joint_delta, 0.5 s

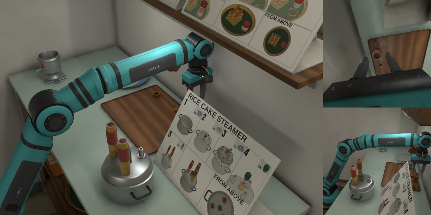R joints 16 27 57 0 96 -99, 882 -234 158, 0 0 -100, -99 12 0, 50. Camera -17 -1008 968, 55 59 -59, 73 -68 -1

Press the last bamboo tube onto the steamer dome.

R500494541500465500500
